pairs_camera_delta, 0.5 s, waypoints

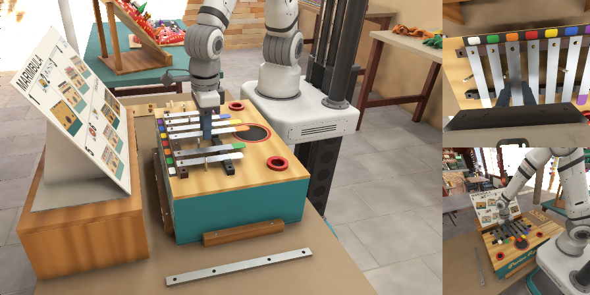R -40 -40 837, -1 84 54, -26 -52 81, 23. Base. Camera 609, 1 -85 -53

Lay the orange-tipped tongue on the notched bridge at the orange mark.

position x=+0 y=+9 z=+5 rotation rx=-0.2 ry=+0.0 rz=+0.0 grip=-23 | base forward=+0 left=+0 turn_left=+0.0
